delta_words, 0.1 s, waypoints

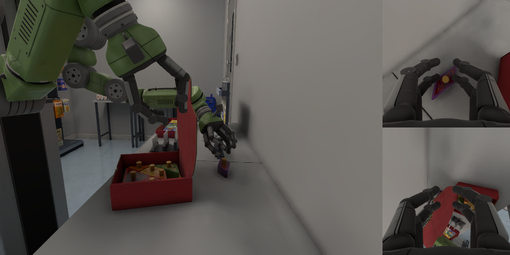R -39 54 384, 44 85 29, -85 50 -17, 24, tips 18 -20 146, 18 20 147, -18 20 147, -18 -20 146. L 124 235 687, 44 66 -61, -82 1 -58, 24, tips 18 20 147, 18 -20 147, -18 -20 146, -18 20 147. Base. Camera 1083, 0 23 97, 100 -1 0

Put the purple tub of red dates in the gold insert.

R right 0 open 1t500500500i500500499m500500501r500500500 L down 7 away 1 tipaway 0t500500500i500499500m500500500r500500500 B500500500
